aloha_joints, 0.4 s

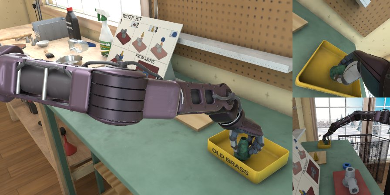R joints 103 90 -127 75 69 -35 44, 400 -624 39, 0 0 -100, 74 -67 0, 23, tips 13 22 104, 18 57 106, 3 57 106, -10 50 102, -23 51 92. Torso joints 680. Base. Camera -213 -718 515, 75 47 -47, 50 -87 -7
[1.800, 1.572, -2.222, 1.312, 1.211, -0.617, 0.762, 0.28, 0.013, 0.022, 0.104, 0.018, 0.057, 0.106, 0.003, 0.057, 0.106, -0.010, 0.050, 0.102, -0.023, 0.051, 0.092, 0.680, 0.000, 0.000, 0.000]

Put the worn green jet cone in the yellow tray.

[1.797, 1.568, -2.225, 1.307, 1.212, -0.615, 0.771, 0.31, 0.013, 0.019, 0.104, 0.018, 0.059, 0.105, 0.003, 0.059, 0.106, -0.010, 0.052, 0.102, -0.023, 0.053, 0.092, 0.680, 0.000, 0.000, 0.000]
